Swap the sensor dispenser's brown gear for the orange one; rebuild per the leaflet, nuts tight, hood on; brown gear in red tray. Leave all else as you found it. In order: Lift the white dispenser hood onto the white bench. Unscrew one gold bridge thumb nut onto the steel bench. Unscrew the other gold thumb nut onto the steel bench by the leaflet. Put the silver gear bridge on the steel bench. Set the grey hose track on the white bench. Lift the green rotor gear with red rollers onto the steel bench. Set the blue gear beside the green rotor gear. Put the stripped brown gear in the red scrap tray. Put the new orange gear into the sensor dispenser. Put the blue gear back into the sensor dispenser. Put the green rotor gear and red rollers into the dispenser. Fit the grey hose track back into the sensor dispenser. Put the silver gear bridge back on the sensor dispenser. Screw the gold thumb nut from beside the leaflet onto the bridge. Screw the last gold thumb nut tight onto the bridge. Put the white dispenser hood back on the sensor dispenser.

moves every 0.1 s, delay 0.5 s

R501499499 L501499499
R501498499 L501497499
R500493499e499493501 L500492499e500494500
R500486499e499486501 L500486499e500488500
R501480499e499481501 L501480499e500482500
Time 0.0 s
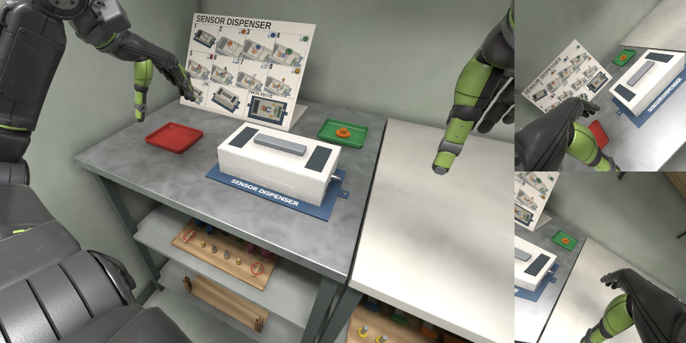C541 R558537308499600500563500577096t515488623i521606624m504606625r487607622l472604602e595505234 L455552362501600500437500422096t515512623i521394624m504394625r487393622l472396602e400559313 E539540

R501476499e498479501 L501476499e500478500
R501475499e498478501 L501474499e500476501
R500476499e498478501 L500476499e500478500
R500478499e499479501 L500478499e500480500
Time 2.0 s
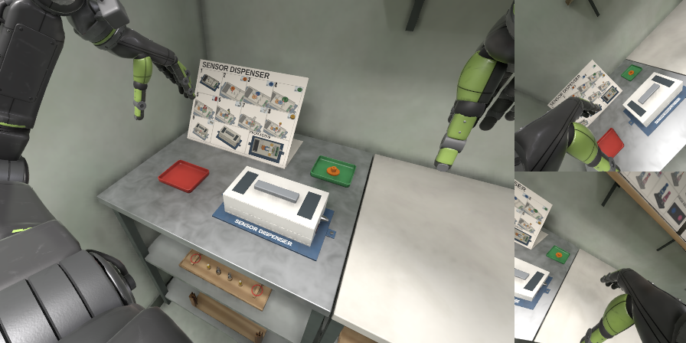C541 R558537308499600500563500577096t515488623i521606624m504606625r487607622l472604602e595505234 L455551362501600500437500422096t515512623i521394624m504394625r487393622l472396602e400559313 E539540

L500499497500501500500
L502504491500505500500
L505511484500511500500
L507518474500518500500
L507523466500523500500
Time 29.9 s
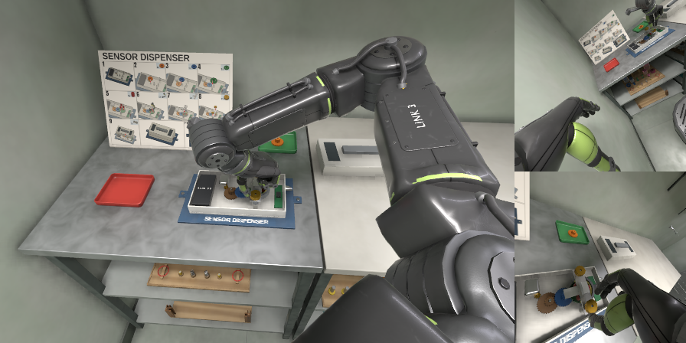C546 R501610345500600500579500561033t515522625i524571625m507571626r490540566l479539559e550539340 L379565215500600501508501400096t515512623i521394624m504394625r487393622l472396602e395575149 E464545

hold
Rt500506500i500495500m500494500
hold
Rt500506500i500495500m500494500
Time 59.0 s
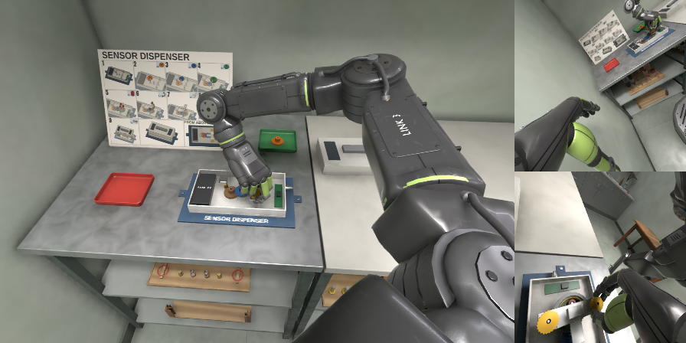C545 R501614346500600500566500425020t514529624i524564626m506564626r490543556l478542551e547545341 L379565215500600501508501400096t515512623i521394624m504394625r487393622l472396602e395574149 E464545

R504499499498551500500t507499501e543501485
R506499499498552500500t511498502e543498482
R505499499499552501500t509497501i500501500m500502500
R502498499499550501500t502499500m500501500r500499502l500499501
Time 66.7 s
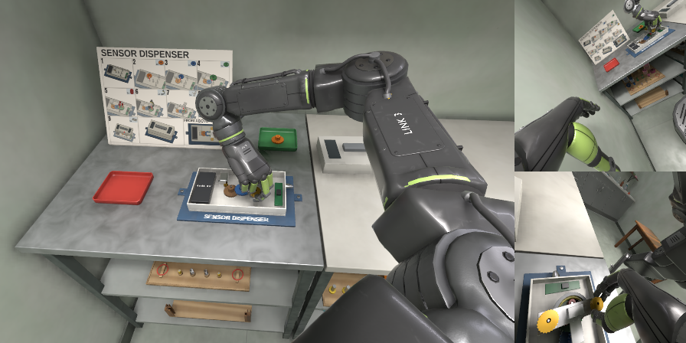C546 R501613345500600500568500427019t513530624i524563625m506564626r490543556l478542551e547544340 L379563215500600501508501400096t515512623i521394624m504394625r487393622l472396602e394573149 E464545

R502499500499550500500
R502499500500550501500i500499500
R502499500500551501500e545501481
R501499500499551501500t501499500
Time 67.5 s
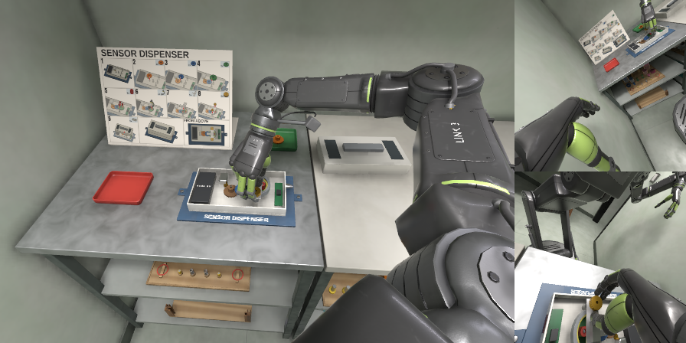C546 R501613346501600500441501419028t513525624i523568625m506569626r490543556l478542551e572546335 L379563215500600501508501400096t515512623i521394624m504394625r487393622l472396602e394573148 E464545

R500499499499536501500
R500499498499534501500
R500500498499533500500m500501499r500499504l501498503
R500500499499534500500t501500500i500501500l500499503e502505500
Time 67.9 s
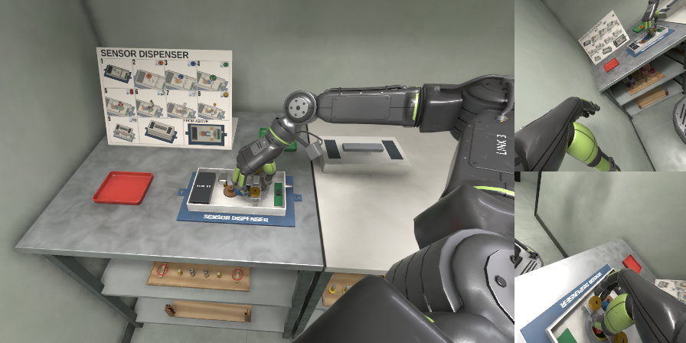C546 R500613346501600500402501478028t514525624i523568625m506569626r490543556l478542551e588547326 L379563215500600501508501400096t515512623i521394624m504394625r487393622l472396602e394573149 E464545

R500500500500535500500r500498506l500499503
R500500501500538500500r500499504l501497503
R499499501500541500500r500500504l501498504
R499500501499544500500r500500503
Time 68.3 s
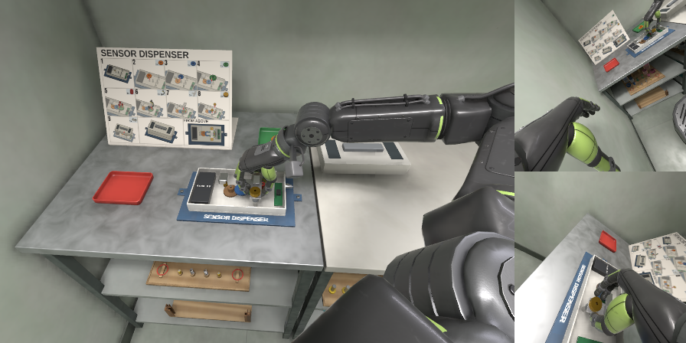C546 R501613345500600500405500531028t514525624i523567625m506569626r490543556l478542551e594547321 L379563215500600501508501400096t515512623i521394624m504394625r487393622l472396602e394573149 E464545

R499501501499547500500m500499500
R500501501499550500500r500500502l500500502
R500500501500551499500r500500501
R500500500499551499500e447498521
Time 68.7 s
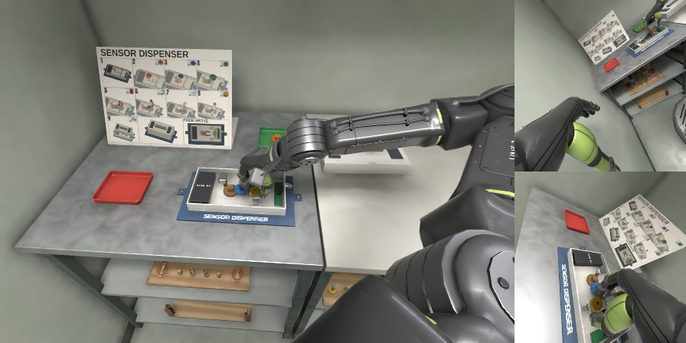C546 R501612345500600500429500571029t514525624i523568625m506570625r490541562l478540555e592548322 L379563215500600501508501400096t515512623i521394624m504394625r487393622l472396602e394572149 E464545

R500501500499552499500
R501500500499549499500e456499510
R501501499499539499500i500501500e467491506
R501499500499527499500e478486503
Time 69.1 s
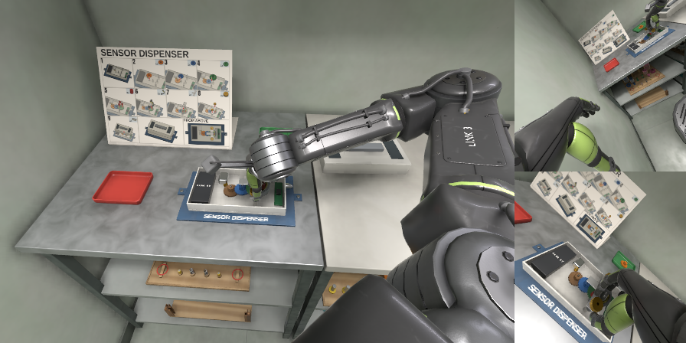C546 R501612345499600500501500600029t515525624i523568625m506569625r490541565l479539559e577547332 L379563215500600501508501400096t515512623i521394624m504394625r487393622l472396602e394572149 E464545

R501499500499513499500
hold
hold
hold
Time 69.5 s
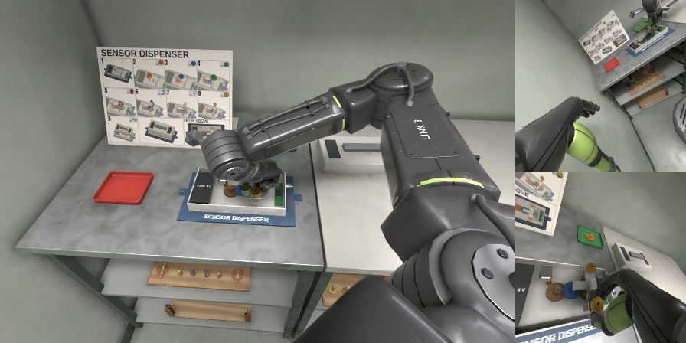C546 R501613345499600501562500579028t515525624i523568625m506569625r490541566l479539559e557547339 L379563215500600501508500400096t515512623i521394624m504394625r487393622l472396602e394573149 E464545

R501499500t500504500i500496500m500495500
Re500495500
Rt500504500i500496500m500494500
R501499500500501500500t500504500i500496500m500494500
Rt500499500i500496500m500499499
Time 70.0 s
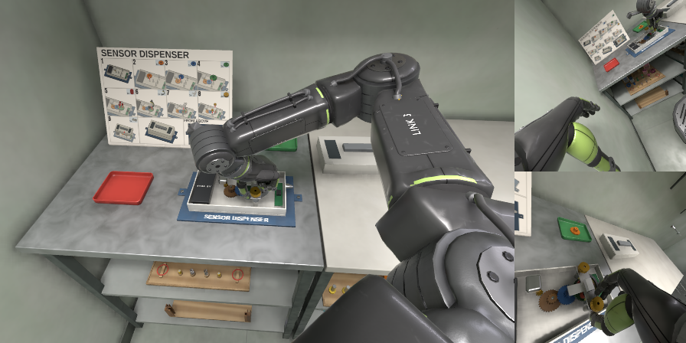C546 R501613345500600500579500562029t515525624i523569625m506569625r490541566l479539559e551544340 L379563215500600501508501400096t515512623i521394624m504394625r487393622l472396602e394573148 E464545

Rt500501500i501500500m500498499
Rt501506498i500499499m500496498
Rt501509498i499498499m500494498r500500497l501501498
R501499500500493500500i499497499e502493499
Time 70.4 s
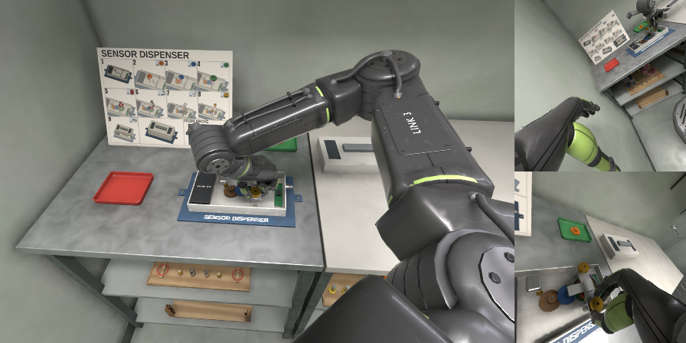C546 R501613345500600500579500562021t515528624i523565625m506564626r490541566l479539559e551543340 L379563215500600501508501400096t515512623i521394624m504394625r487393622l472396602e395573148 E464545

R501499500500474500500r500500497l501501497
R501499500500457500500r500500497e529491495
R501499500501449501500t500508498i500496499l500500498
R501499500501449501500t500509498m500494498r499500497l500500498
R501499500501449500500t500511497i499496499l500500498
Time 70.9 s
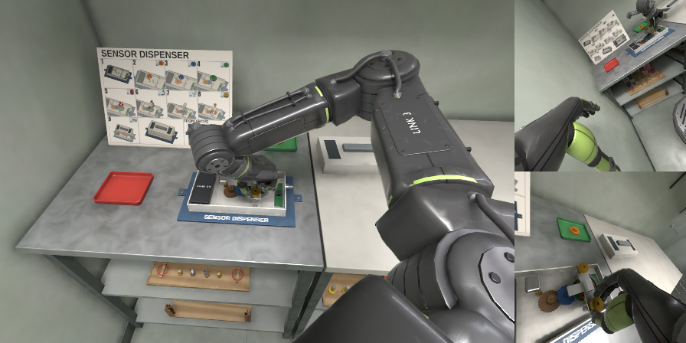C546 R501613345500600500578500562019t515529624i524564625m506563626r490541564l479539558e551543340 L379563215500600501508501400096t515512623i521394624m504394625r487393622l472396602e395573148 E464545

R501498500501449500500r500501497l500501498
R501498500501450500500l500501498
R501498501501452500500r500501498l500501498
R501498501500457500500
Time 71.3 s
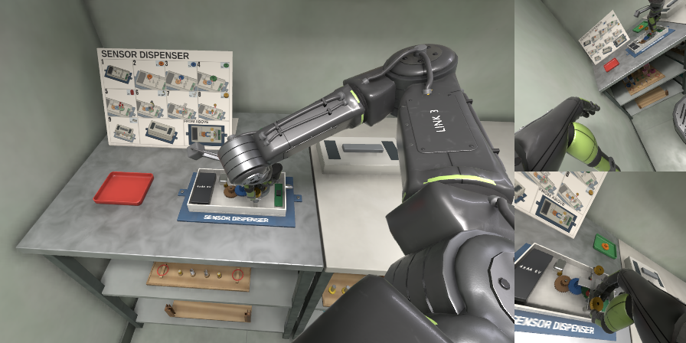C546 R501613345500600500535500594019t515529624i524564625m506563626r491541561l479540555e562540338 L379564215500600501508501400096t515512623i521394624m504394625r487393622l472396602e395573149 E464545

R501498501500461501500
R501498501500464501500m499493497r500501499l500501499
R501498501500466500500
R500499502500468500500
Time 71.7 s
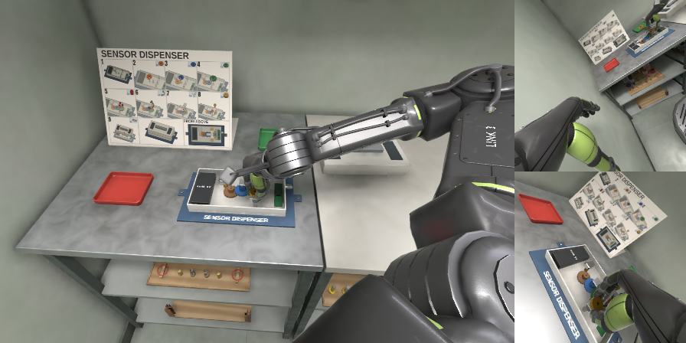C546 R501613345501600500453500588019t516530624i523564625m507563626r490542558l479541552e584544328 L379564215500600501508501400096t515512623i521394624m504394625r487393622l472396602e394573148 E464545

R500500502500467500500
R500500501500466500500e494501506
R500500501500465500500
R500500501500463500500
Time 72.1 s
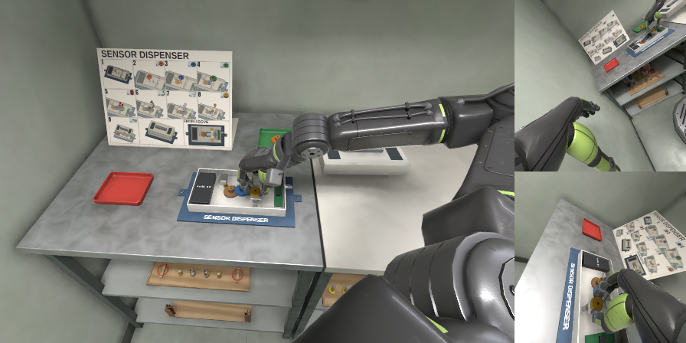C546 R501613345500600500415500553019t515530624i523564625m506563626r490542557l478541551e594547321 L379564215500600501508501400096t515512623i521394624m504394625r487393622l472396602e394573149 E464545

R500499501500457499500
R500500501500452499500t499509498i500494499
R500500501499450499500
R500500500499449499500e456496522
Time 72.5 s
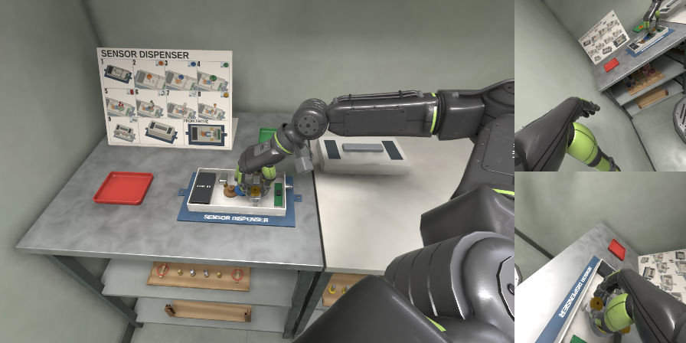C545 R501613345500600500400500499019t516530624i523564625m506563626r490543556l478542551e593546322 L379563215500600501508501400096t515512623i521394624m504394625r487393622l472396602e394573149 E464545

R500500500500448499500
R500499500500448499500
R500499500500448499500e455498513
R500500500501448499500
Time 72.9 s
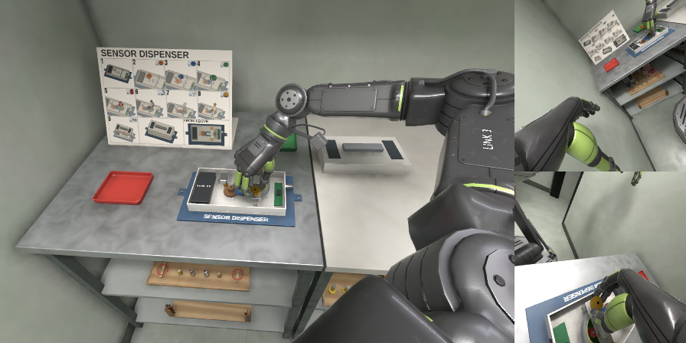C545 R501612346500600501416500446018t516530624i524565625m506563626r490543556l478542551e583546329 L379563215500600501508501400096t515512623i521394624m504394625r487393622l472396602e394573149 E464545

R500499500501448498500
R501499500501452498500e469496504
R501499500500461499500
R501498500500473499500
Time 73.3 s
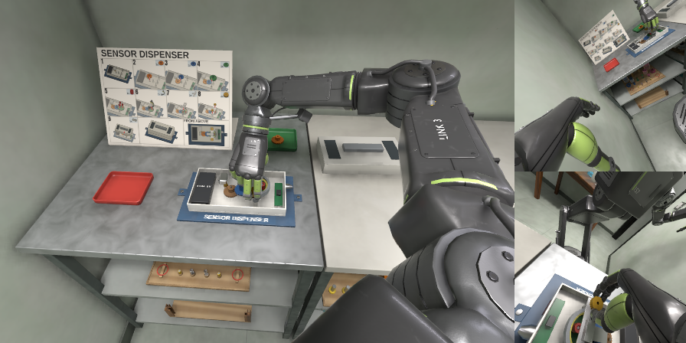C546 R501613345499600500487500401018t515530624i524564626m506563626r490543556l478542551e565546337 L379563215500600501508501400096t515512623i521394624m504394625r487393622l472396602e394573149 E464545

R501495500501486499500
R501493500
R501495500t500507498i499496498m501495498
Rt500506498
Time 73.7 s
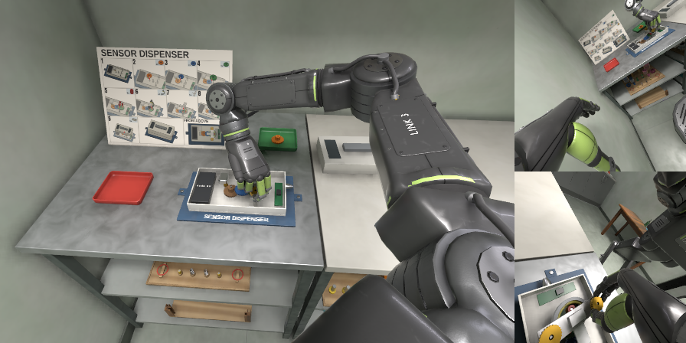C546 R501612346499600500556500417018t514530624i524564626m506563626r490543556l478542551e550544340 L379563215500600501508501400096t515512623i521394624m504394625r487393622l472396602e395573149 E464545

Ri499497499
Rt500508498
Rt501509498i499496499m499494498
Rt501510498i499495499
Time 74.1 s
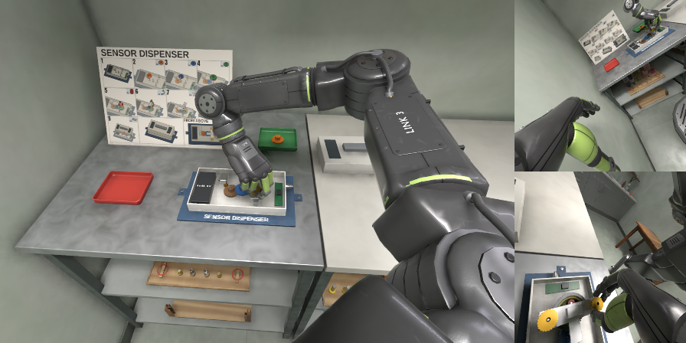C546 R501611346500600500570500429018t514530624i524563626m506563626r490543556l478542551e547543340 L379563215500600501508501400096t515512623i521394624m504394625r487393622l472396602e394573148 E464545

R501497500t501509498
R501491500t501507498i499496499m500494498
R500487499500504500500t501505499i499497499m500495499
R499490494499515500500t501504499i499498499m500496499r500500501l501499501e505494499
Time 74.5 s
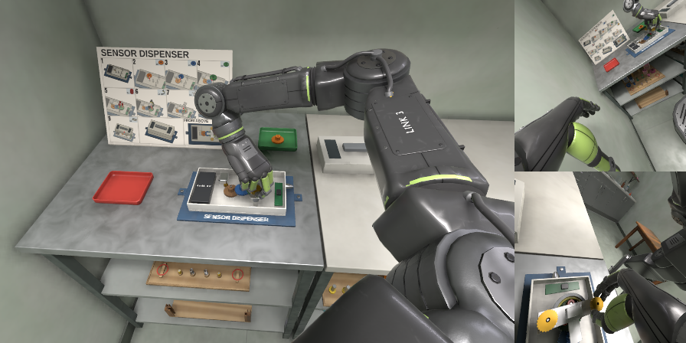C546 R501611346500600500570500429019t514529624i524564625m507563626r490543556l478542551e547543340 L379563215500600501508501400096t515512623i521394624m504394625r487393622l472396602e394573149 E464545

R499494491499525500500m500497499l501499502
R499496489500532500500t500505499r500500502
R499497488499535500500
R498498487499536501500e525501496
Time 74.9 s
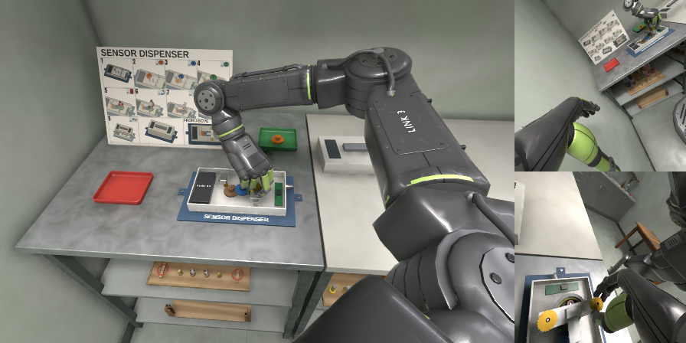C546 R501608346500600500570500428019t514529624i524563625m506563626r490543556l478542551e547542340 L379563215500600501508501400096t515512623i521394624m504394625r487393622l472396602e394573148 E464545

R498498488500536501500t500507499e528498494
R498497488500536501500t500507498
R498498488499536501500
R498498487499535501500i500497499m500496498r499500499
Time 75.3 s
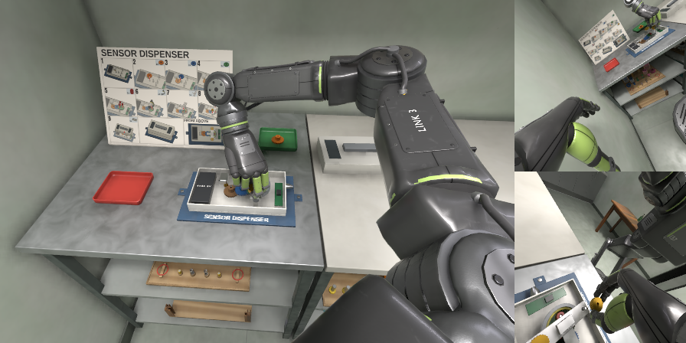C546 R500606342501600500543500410020t515528624i523564625m506563626r490542557l479541552e552541340 L379563215500600501508501400096t515512623i521394624m504394625r487393622l472396602e395573148 E464545

R498498487499536500500l500500499e533499487
R498497488499536501500
R498497488500536501500
R498498488500536501500
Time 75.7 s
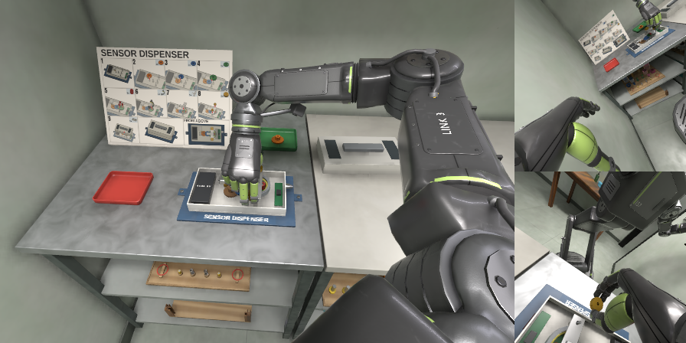C546 R498606336500600500483500401019t515529624i523564625m506563626r490542558l479541553e564542337 L379563215500600501508501400096t515512623i521394624m504394625r487393622l472396602e394573148 E464545

R498501487499536501500
R498509488499535500500
R498520489499531500500
R498534493499520501500e502506498
